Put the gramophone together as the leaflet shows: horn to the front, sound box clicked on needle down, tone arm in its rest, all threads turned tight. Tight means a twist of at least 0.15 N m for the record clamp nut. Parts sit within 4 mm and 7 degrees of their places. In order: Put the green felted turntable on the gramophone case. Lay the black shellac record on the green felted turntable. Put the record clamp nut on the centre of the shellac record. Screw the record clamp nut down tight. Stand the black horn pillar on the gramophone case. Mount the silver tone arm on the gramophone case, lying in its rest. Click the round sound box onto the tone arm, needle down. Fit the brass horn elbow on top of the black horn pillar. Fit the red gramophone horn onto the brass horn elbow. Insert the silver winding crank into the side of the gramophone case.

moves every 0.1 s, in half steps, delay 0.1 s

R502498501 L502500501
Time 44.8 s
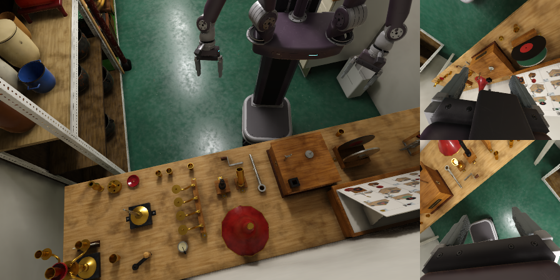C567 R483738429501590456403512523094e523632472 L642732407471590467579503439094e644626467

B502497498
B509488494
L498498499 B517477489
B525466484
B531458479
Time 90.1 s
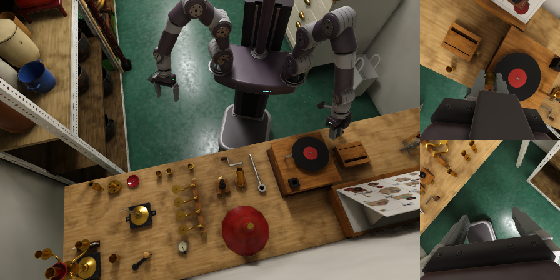C567 R427770421494590457408512537094e472664457 L624769358516593466417494445025e598663420

L468506484500492500500
L469506485501492498500
L469506485503492499500
L469508485501492498500
L470512483499492497500
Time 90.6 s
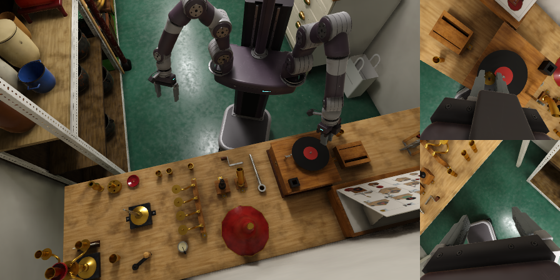C567 R427770421494590457408512537094e472664457 L616770354519593469421496438025e595665416

L470514483498494496500
L470516483498494495500
L472516484497494494500
L473518482496494495500
L475518483496494495500
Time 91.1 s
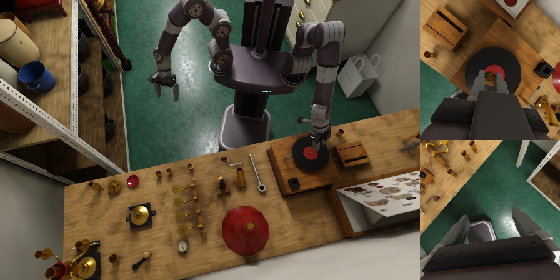C567 R427770421494590457408512537094e472664457 L608775348526592469425498434025e590670412

L484512491
L495502497
hold
hold
hold
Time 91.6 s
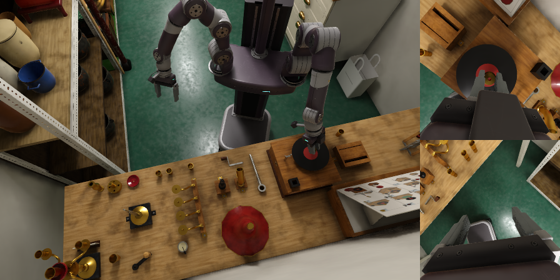C567 R427770421494590457408512537094e472664457 L605777346528591468427499432025e589672410

hold
hold
hold
hold
L502500504
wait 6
L502514501499500497500
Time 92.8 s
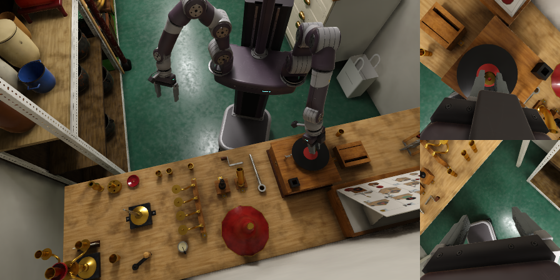C567 R427770421494590457408512537094e472664457 L605777347528591468427499432025e589672410

L503530499
L501530498
L500524500
L502518501
L502516501
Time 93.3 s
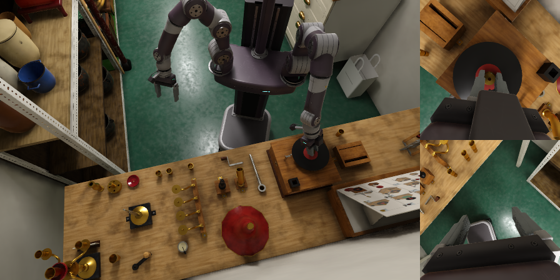C567 R427770421494590457408512537094e472664457 L605784346529590468427500432025e589677407

hold
hold
L501502503500498500500
hold
hold
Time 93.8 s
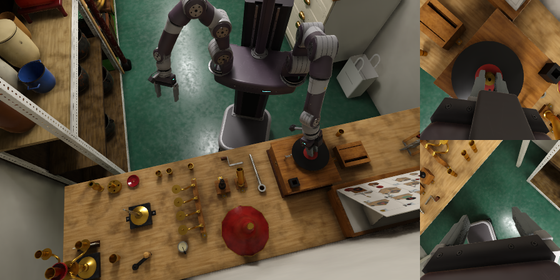C567 R427770421494590457408512537094e472664457 L606785346529590468427500432023e589678407

L501502503500500500519
hold
hold
hold
L500498500502500501500
L503498499510500499500
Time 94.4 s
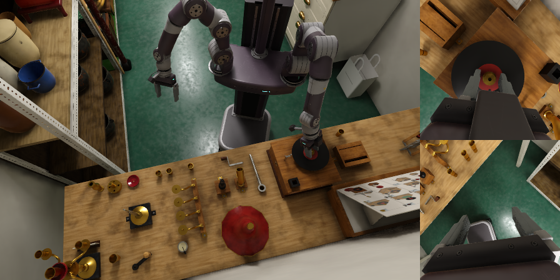C567 R427770421494590457408512537094e472664457 L605785346529590469427500432042e589678406

L506498501517500498500
L505500503523498504500
L504502505526498510500
L502502505527498518500
L497502505524498523500
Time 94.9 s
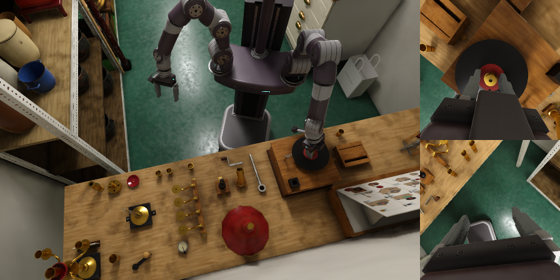C567 R427770421494590457408512537094e472664457 L606786347523597488428509432042e591676398

L496502502517498526500
L496502502513500526500
L496500502508500523500
L496500502505500516500
L499500502502500508500
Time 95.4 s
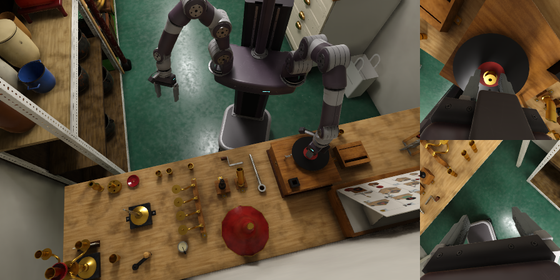C567 R427770421494590457408512537094e472664457 L605786348503600500427502432042e596678394

hold
hold
L501498503500500500460
L501498503499500502460
L502498501499500502466
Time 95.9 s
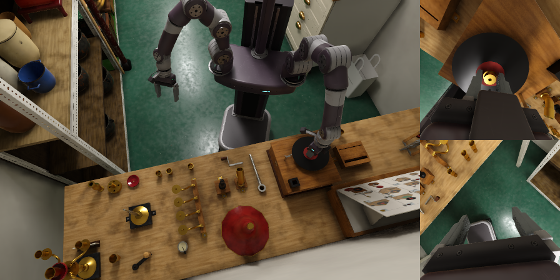C567 R427770421494590457408512537094e472664457 L605786347502600500427501432024e597678394

L502498504500500500500
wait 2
L502498504500500500505
hold
L502498504500506500500
L502498504500542500500
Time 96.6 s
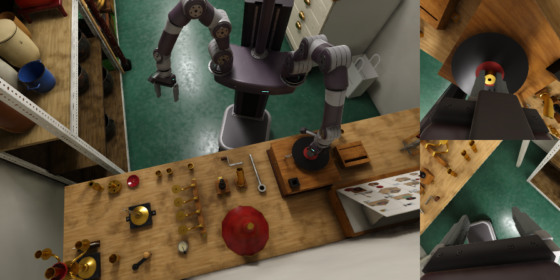C567 R427770421494590457408512537094e472664458 L605786347501600500427501432024e597678394

L502498504501582498500
L502498504503604499500
L502498504503608499500
L504498505501608498500
L505498503501608498500
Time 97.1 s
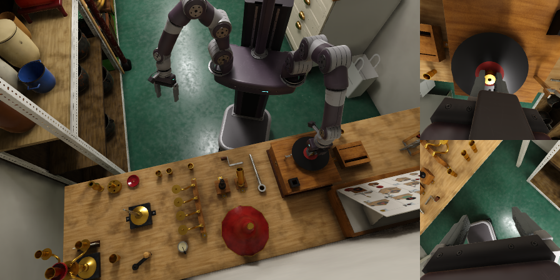C567 R427770421494590457408512537094e472664458 L605786347501600499400501503024e597678394

L505498503502608497500
L505498503502608497500
L505498503502608497500
L507498504501608498500
L508498502501608498500
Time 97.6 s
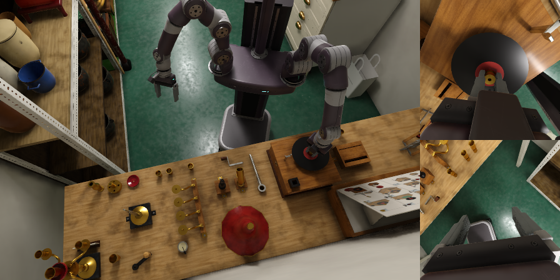C567 R427770421495590457408512537094e472664458 L604786347501600500446501584024e597678394

L508498502502608497500
L508498502502608497500
L507498499501608498500
L507498499501606498500
L507498499501606498500
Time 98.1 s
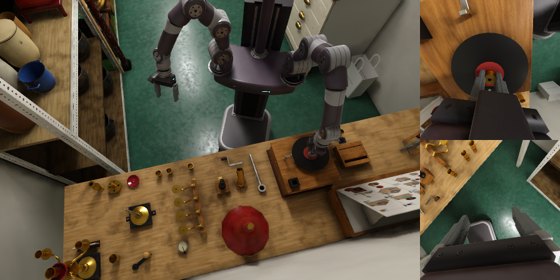C567 R427770421495590457408512537094e472664457 L604786348501600500539500592024e597678394

L507498499501608498500
L507498499501602498500
L507498499499566497500
hold
hold
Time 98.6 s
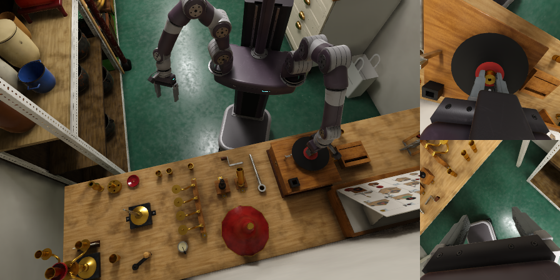C567 R427770421495590457408512537094e472664457 L604786348501600500592499539024e597678394

hold
L505498498499502497512
hold
hold
L502498501500500500500
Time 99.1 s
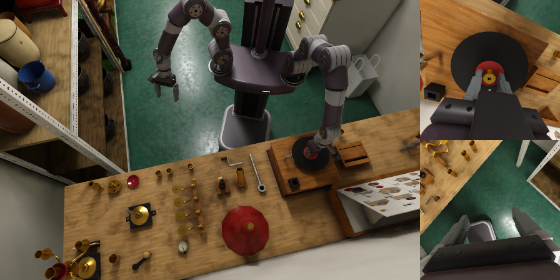C567 R427770421494590457408512537094e472664457 L605786348502600500592498538036e597678394

L502498501500476500500
L502498501498434499500
L501498503497404501500e499496497
L499498502497394501500
L500500500499394502500
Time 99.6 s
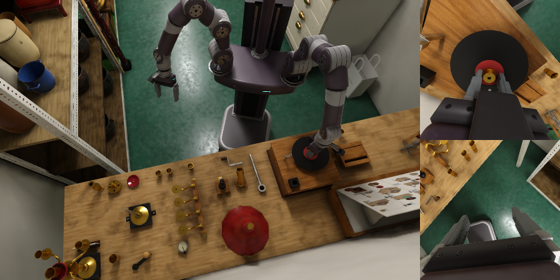C567 R427770421494590457408512537094e472664457 L605786348502600500563499578036e597677394

L502500501499392502500
L501498503500392500500
L501498503498392499500
L501498503498394499500
L501498503499394502500
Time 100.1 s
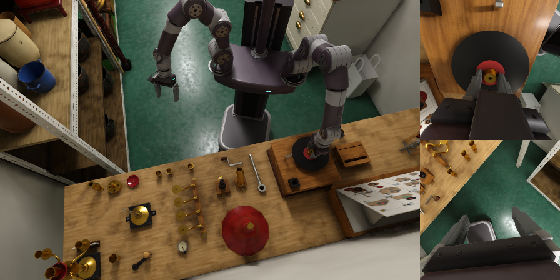C567 R427770421494590457408512537094e472664457 L605786348502600500470501595036e597677394

L500498500499394502500
L500498500497392501500
L502500501498392499500
L501498503499392502500
L501498503499392502500
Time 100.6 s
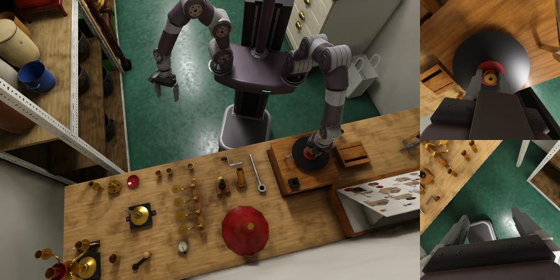C567 R427770421494590457408512537094e472664457 L605786347502600500404502528036e597678394

L502498501499394502500
L502498501498394499500
L499498502498392499500
L499498502497392501500
L502500501499392502500
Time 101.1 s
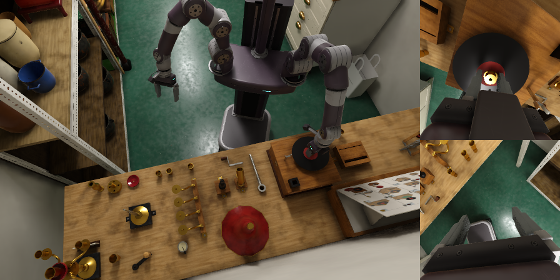C567 R427770421494590457408512537094e472664457 L605786348502600500424501435036e597678394

L502500501499394502500
L502498501497394501500
L501498503497392501500
L501498503498392499500
L499498502500392500500
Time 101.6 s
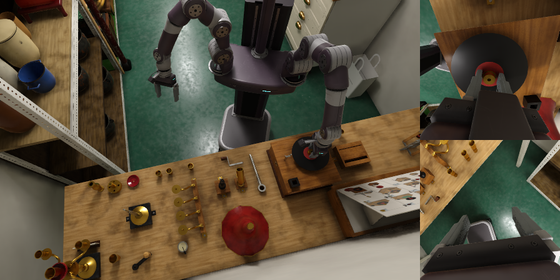C567 R427770421494590457408512537094e472664457 L605786348502600500511499401036e597678394

L500498500499392502500
L502500501497392501500
L501500503498394499500
L501498503498416499500
L502498501499458502500
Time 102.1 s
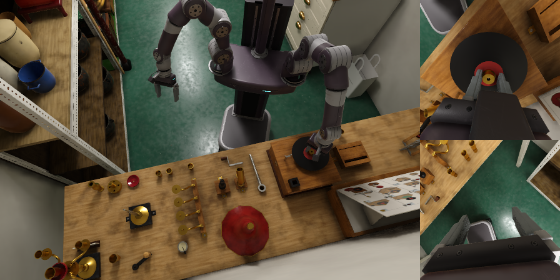C567 R427770421494590457408512537094e472664457 L605786348502600500588498452036e597678394

hold
L499498502500500500500
L499498502500500500483
hold
hold
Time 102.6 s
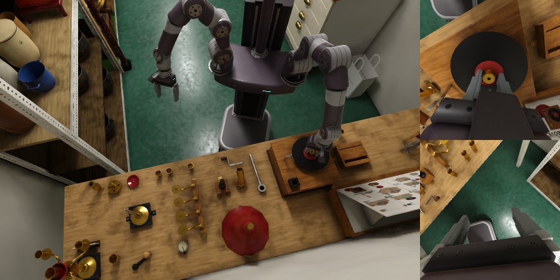C567 R427770421494590457408512537094e472664457 L605786348501600500593499462024e597678394

hold
L504498500499524497500
L504498500499566497500
L504498500500596500500
L504498500500608500500
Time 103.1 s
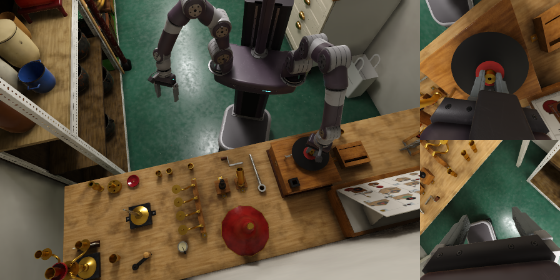C567 R427770421494590457408512537094e472664457 L605786348501600500577499436024e597678394

L504498500501608498500
L504498500501608498500
L504498500501610498500
L504498500501610498500
L504498500501610498500
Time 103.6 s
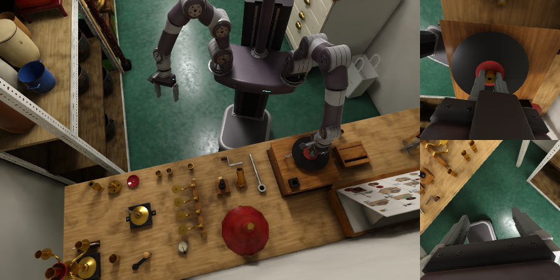C567 R427770421494590457408512537094e472664457 L605786348501600499490500401024e597678394

L504498500501608498500
L504498500501608498500
L504498500501608498500
L504498500502610497500
L504498500502608497500
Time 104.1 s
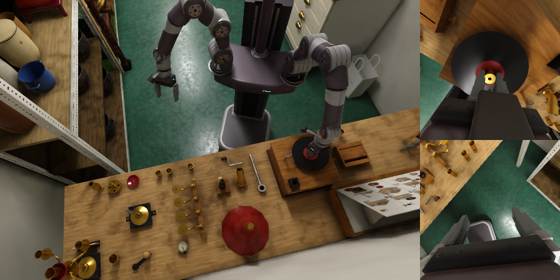C567 R427770421494590457408512537094e472664457 L605786348501600499412500453024e597678394

L504498500501608498500
L504498500501608498500
L504498500501610498500
L504498500501610498500
L504498500501608498500
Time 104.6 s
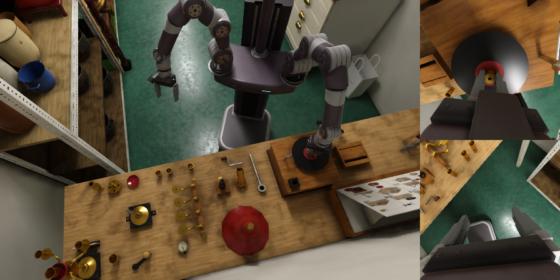C567 R427770421494590457408512537094e472664457 L605786348501600500412501547024e597678394

L504498500501608498500
L504498500501610498500
L504498500501610498500
L504498500501608498500
L504498500501608498500
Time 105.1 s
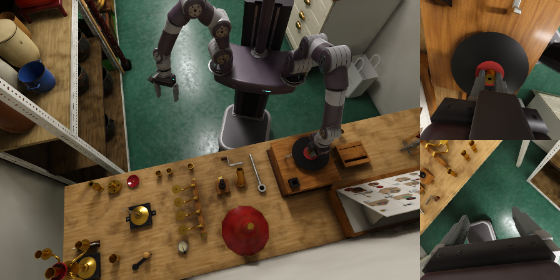C567 R427770421495590457408512537094e472664457 L605786348501600500490500599024e597678394

L504498500501610498500
L504498500501610498500
L504498500501608498500
L504498500501608498500
L504498500501586498500
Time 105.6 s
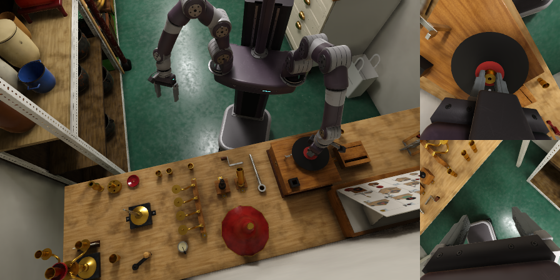C567 R427770421494590457408512537094e472664457 L605786348501600500577499564024e597678394

L504498500499544497500
hold
hold
L504498500500502500512
hold
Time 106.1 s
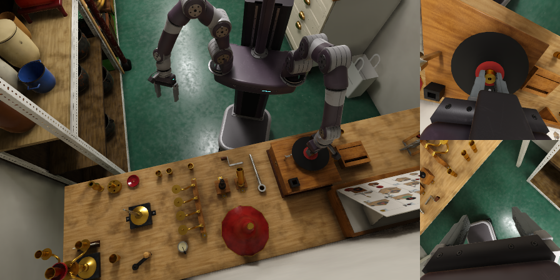C567 R427770421494590457408512537094e472664457 L605786348501600500592499539024e597678394

hold
hold
L501498503498492499500
L501498503498456499500
L502498501500418500500
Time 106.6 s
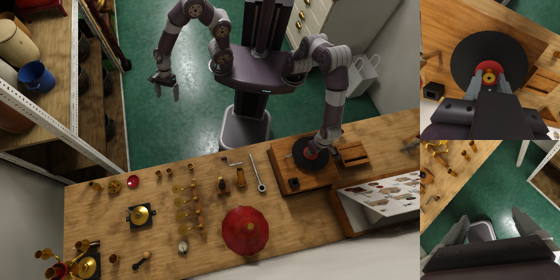C567 R427770421494590457408512537094e472664457 L605786348501600499590499544036e597678394

L500498500500398500500
L500498500500392500500
L501500503497392501500
L501500503497392501500
L501498503499394502500
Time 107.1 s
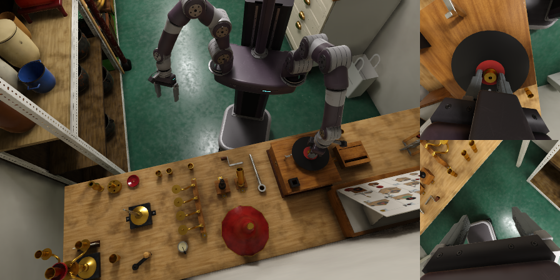C567 R427770421494590457408512537094e472664457 L605786348502600500518500598036e597678394

L502498501500394500500
L502498501500394500500
L499498502498392499500
L501498503497392501500
L501498503497392501500
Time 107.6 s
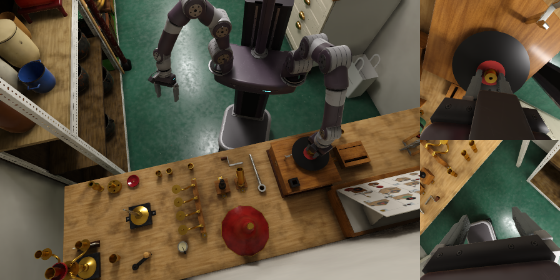C567 R427770421494590457408512537094e472664457 L605786347502600500428502570036e597678394

L502498501499392502500
L500500500499392502500
L502500501499394502500
L501498503500394500500
L501498503498394499500
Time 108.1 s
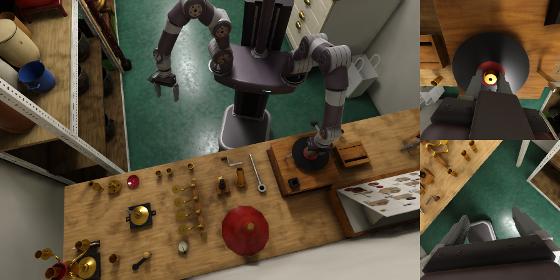C567 R427770421494590457408512537094e472664457 L605786347501600500402501479036e597678394

L499498502497394501500
L499498502497392501500
L501500503499392502500
L502500501499392502500
L502498501499392502500
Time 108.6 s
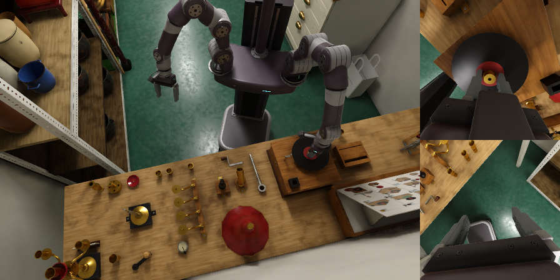C567 R427770421494590457408512537094e472664457 L605786348501600500463500407036e597678394

L501498503498394499500
L501498503498394499500
L501498503497392501500
L502498501497392501500
L502500501499392502500
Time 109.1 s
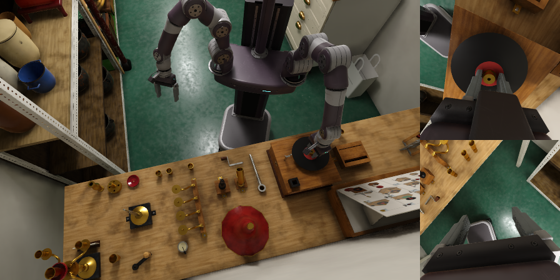C567 R427770421494590457408512537094e472664457 L605786348502600500557499418036e597678394

L500500500499400502500
L499498502500436500500
hold
hold
L502498501498500499483
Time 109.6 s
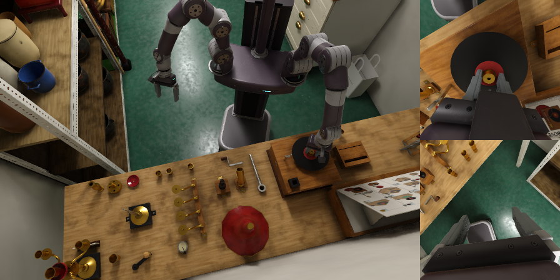C567 R427770421494590457408512537094e472664457 L605786348501600500593499463036e597678394

hold
hold
hold
L504500500500508500500
L504500500500544500500
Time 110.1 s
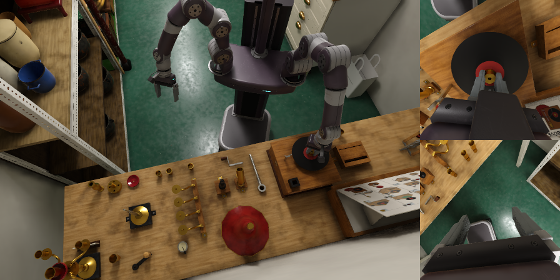C567 R427770421494590457408512537094e472664457 L605786348502600500592498461024e597678394

L504500500500584500500
L504500500501604498500
L504500500503608499500
L504498500503610499500
Re502500501 L504498500501610498500e501494494
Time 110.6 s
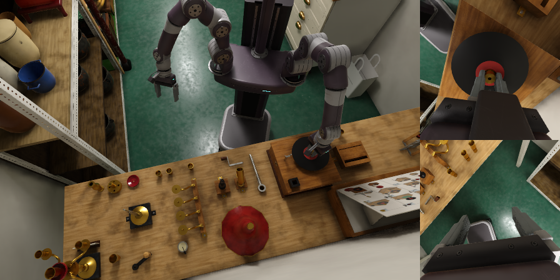C567 R427770421495590457408512537094e472664457 L605786348501600500529499404024e597678394

L504498500501608498500
L504498500501608498500
L504498500501610498500
L504498500503610499500
L504498500503610499500
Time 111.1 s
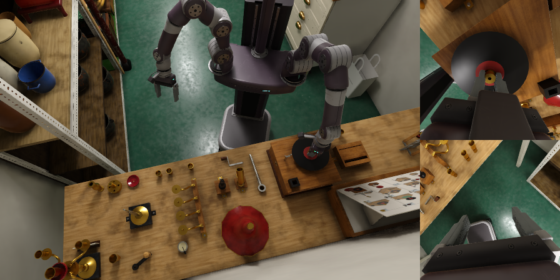C567 R427770421494590457408512537094e472664457 L605786348501600499437500423024e597677393

L504498500501608498500
L504498500501610498500
L504498500501610498500
L504498500501608498500
L504498500501608498500
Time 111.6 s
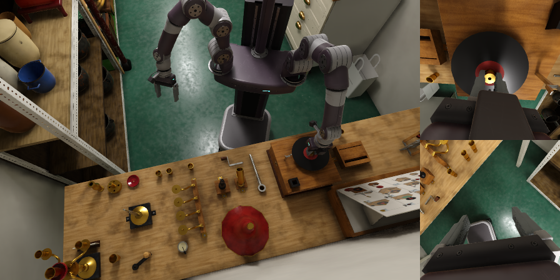C567 R427770421494590457408512537094e472664457 L605786348501600500400501510024e597677393

L504498500501610498500
L504498500499610497500
L504498500499608497500
L504498500501608498500
L504498500501610498500
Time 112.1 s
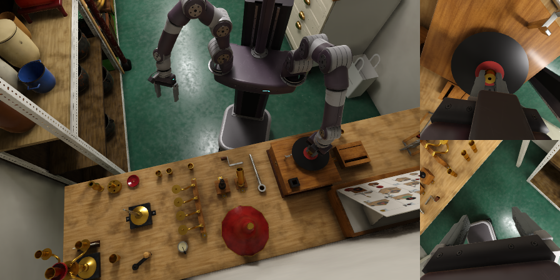C567 R427770421494590457408512537094e472664457 L605786348501600500453500588024e597677393

L504498500501610498500
L504498500501610498500
L504498500501610498500
L504498500501608498500
L504498500501608498500
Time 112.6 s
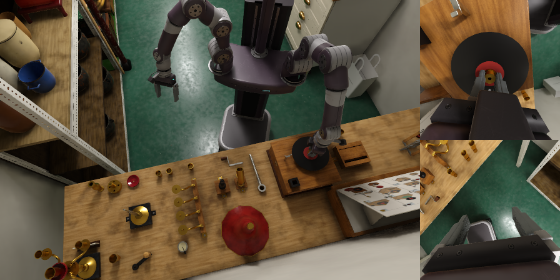C567 R427770421494590457408512537094e472664457 L605786348501600500548499588024e597677393

L504498500501610498500
L504498500501602498500
L504498500501564498500
L504498500500526500500
hold
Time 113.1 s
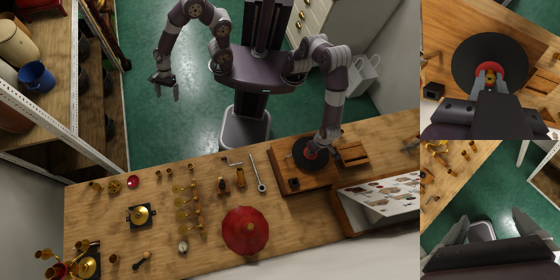C567 R427770421494590457408512537094e472664457 L605786348501600500592499539024e597677393

hold
L504498500498500499512
hold
hold
hold
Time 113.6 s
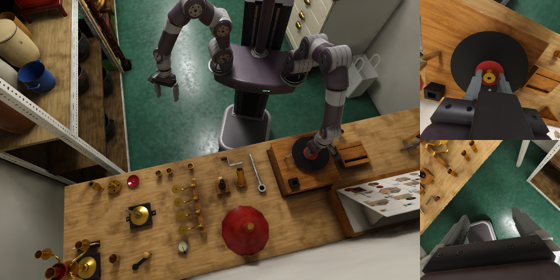C567 R427770421494590457408512537094e472664457 L605786348502600499592499538036e597677394

L502498501500494500500
L501498503500458500500
L499498502500418500500
L499498502500396500500
L502498501497392501500
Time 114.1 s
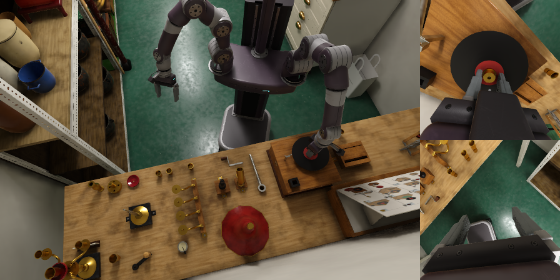C567 R427770421494590457408512537094e472664457 L605786348502600500563499578036e597677393

L502498501497394501500
L502498501499392502500
L501500503500392500500
L501500503498394499500
L500498500497394501500
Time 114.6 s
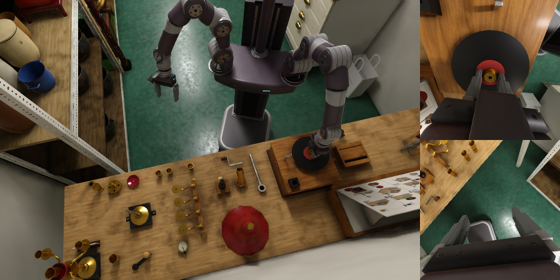C567 R427770421494590457408512537094e472664457 L605786348502600500471501596036e597677394

L500498500499392502500
L501498503499392502500
L501498503500392500500
L502498501498394499500
L500500500497394501500
